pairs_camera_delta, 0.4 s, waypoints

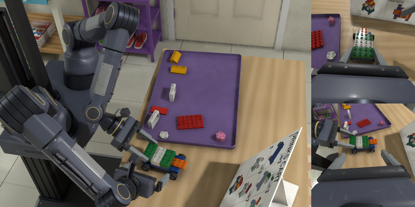R -23 205 1178, 37 -15 92, 91 24 -33, 110. L -22 157 1314, 80 59 12, -40 67 -62, 63. Base. Camera 1093, -7 -71 -71

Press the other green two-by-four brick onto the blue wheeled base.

R: position x=+0 y=+0 z=+0 | L: position x=+1 y=+6 z=+6 rotation rx=-0.3 ry=+0.2 rz=+0.2 grip=-10 | base forward=+0 left=+0 turn_left=+0.0
